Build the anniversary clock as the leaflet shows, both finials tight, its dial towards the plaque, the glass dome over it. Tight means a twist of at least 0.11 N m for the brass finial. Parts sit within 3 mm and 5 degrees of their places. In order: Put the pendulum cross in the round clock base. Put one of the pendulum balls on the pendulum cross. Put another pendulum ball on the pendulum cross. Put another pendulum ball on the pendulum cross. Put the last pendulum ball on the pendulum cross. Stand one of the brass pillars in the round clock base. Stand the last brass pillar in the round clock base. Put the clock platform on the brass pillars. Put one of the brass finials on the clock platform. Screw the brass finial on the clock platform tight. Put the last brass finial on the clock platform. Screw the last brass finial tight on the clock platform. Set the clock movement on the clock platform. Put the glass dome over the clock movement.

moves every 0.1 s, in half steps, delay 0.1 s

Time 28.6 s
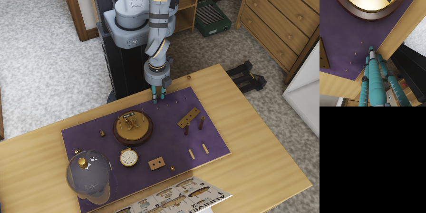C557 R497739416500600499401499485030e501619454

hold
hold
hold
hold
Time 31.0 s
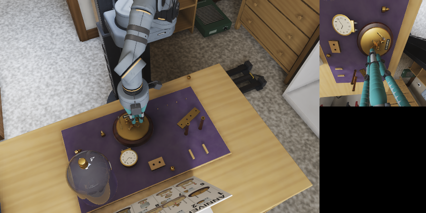C557 R479721376500600499406500535016e491625430

R500512500
hold
hold
hold
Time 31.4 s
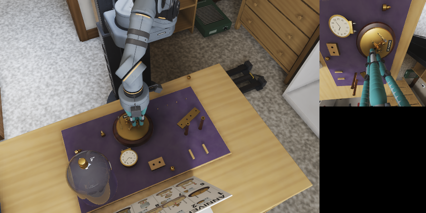C557 R479723376500600499407501536016e491625430

hold
R499504498503500501500
R501508497504500500500
R501512497
R500510500
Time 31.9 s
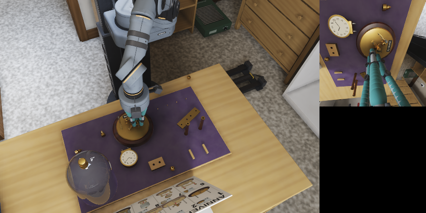C557 R479724376500600501407500536016e491627428

R501508502
R501510502
R500514500
R500514500
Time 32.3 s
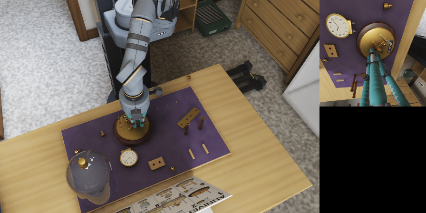C557 R479727376500600501407500536016e491628428

R501510502
R500508500
hold
hold
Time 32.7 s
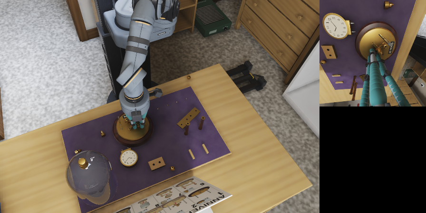C557 R479729376500600501407500536016e491629427

hold
hold
R501500502500500500515
hold
R500500500
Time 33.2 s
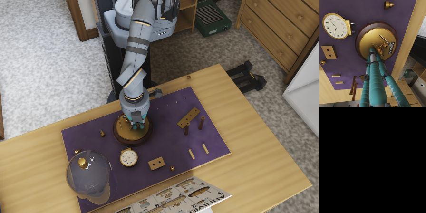C557 R479729376500600501407500536019e491629427

hold
hold
hold
R500490500
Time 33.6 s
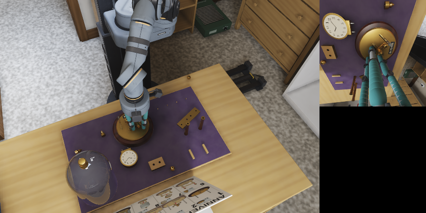C557 R479729376500600501407500536031e491629427

R500472500
R502448496
R505426493
R518434476
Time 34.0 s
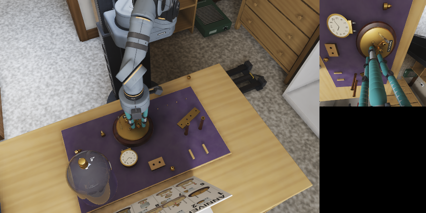C557 R479718375500600500407500536031e491624429

R541472451
R556508433
R560528428e523550440
R558534429
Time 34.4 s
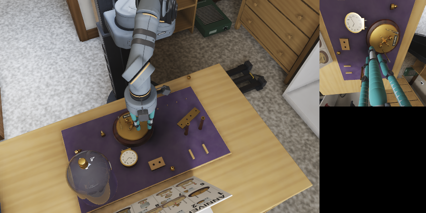C557 R488716364500600501407499536031e496629419

R557534430
R557534428
R559536427497500499500
R557534430
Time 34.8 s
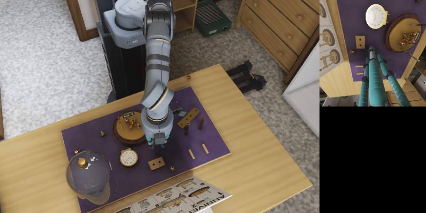C557 R501723349500600502407499536031e500642404

R553530435
R540524449
R527518463
R515510478
